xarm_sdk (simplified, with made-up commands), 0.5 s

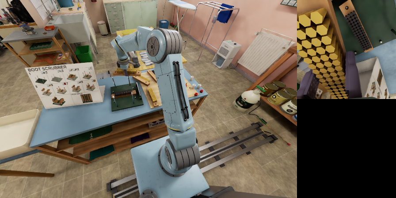R 616 117 208, 0 -1 -100, -93 38 0, 36. Base. Head -19 52. Camera 11 160 665, 59 -20 -78, -32 -95 0
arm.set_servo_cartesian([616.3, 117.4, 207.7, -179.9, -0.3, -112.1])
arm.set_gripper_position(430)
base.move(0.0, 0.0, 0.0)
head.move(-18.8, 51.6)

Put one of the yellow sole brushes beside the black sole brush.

arm.set_servo_cartesian([637.6, 167.1, 137.3, -179.9, 0.1, -94.6])
arm.set_gripper_position(0)
base.move(0.0, 0.1, 0.0)
